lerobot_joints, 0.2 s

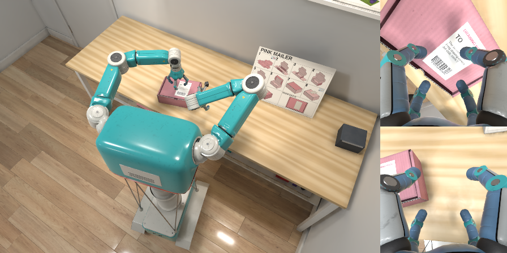R joints 112 50 -93 142 59 -90 -91, 409 -137 175, 70 -6 -71, -62 -52 -58, 84, tips 0 -49 123, 49 0 123, 0 48 124, -49 0 123. L joints 98 33 -77 83 -84 88 75, 502 56 135, 4 1 -100, 99 10 4, 65, tips 0 38 123, 39 0 123, 0 -40 122, -38 0 122. Torso joints 326. Base. Camera -454 -404 1322, 49 21 -84, 32 -95 -5
{"right_j1.pos": 111.8, "right_j2.pos": 50.1, "right_j3.pos": -92.6, "right_j4.pos": 142.2, "right_j5.pos": 58.7, "right_j6.pos": -90.0, "right_j7.pos": -90.9, "right_grip.pos": 67, "right_thumb_x.pos": 0.0, "right_thumb_y.pos": -49.3, "right_thumb_z.pos": 123.3, "right_index_x.pos": 48.9, "right_index_y.pos": 0.0, "right_index_z.pos": 123.0, "right_middle_x.pos": 0.0, "right_middle_y.pos": 48.5, "right_middle_z.pos": 123.5, "right_ring_x.pos": -48.6, "right_ring_y.pos": 0.0, "right_ring_z.pos": 123.3, "left_j1.pos": 98.5, "left_j2.pos": 32.8, "left_j3.pos": -77.4, "left_j4.pos": 82.7, "left_j5.pos": -83.9, "left_j6.pos": 87.7, "left_j7.pos": 75.3, "left_grip.pos": 51, "left_thumb_x.pos": 0.0, "left_thumb_y.pos": 38.5, "left_thumb_z.pos": 122.5, "left_index_x.pos": 39.1, "left_index_y.pos": 0.0, "left_index_z.pos": 122.9, "left_middle_x.pos": 0.0, "left_middle_y.pos": -39.6, "left_middle_z.pos": 122.4, "left_ring_x.pos": -38.0, "left_ring_y.pos": 0.0, "left_ring_z.pos": 122.2, "t1.pos": 326.4, "forward.pos": 0.0, "left.pos": 0.0, "turn_left.pos": 0.0}

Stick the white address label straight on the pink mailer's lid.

{"right_j1.pos": 111.7, "right_j2.pos": 50.1, "right_j3.pos": -92.7, "right_j4.pos": 142.2, "right_j5.pos": 58.7, "right_j6.pos": -90.0, "right_j7.pos": -90.8, "right_grip.pos": 67, "right_thumb_x.pos": 0.0, "right_thumb_y.pos": -49.6, "right_thumb_z.pos": 123.3, "right_index_x.pos": 49.2, "right_index_y.pos": 0.0, "right_index_z.pos": 123.0, "right_middle_x.pos": 0.0, "right_middle_y.pos": 48.8, "right_middle_z.pos": 123.5, "right_ring_x.pos": -49.0, "right_ring_y.pos": 0.0, "right_ring_z.pos": 123.3, "left_j1.pos": 98.1, "left_j2.pos": 40.3, "left_j3.pos": -76.2, "left_j4.pos": 87.6, "left_j5.pos": -81.9, "left_j6.pos": 89.5, "left_j7.pos": 75.0, "left_grip.pos": 68, "left_thumb_x.pos": 0.0, "left_thumb_y.pos": 49.5, "left_thumb_z.pos": 123.5, "left_index_x.pos": 49.9, "left_index_y.pos": 0.0, "left_index_z.pos": 123.2, "left_middle_x.pos": 0.0, "left_middle_y.pos": -49.9, "left_middle_z.pos": 123.3, "left_ring_x.pos": -49.7, "left_ring_y.pos": 0.0, "left_ring_z.pos": 122.8, "t1.pos": 326.4, "forward.pos": 0.0, "left.pos": 0.0, "turn_left.pos": 0.0}
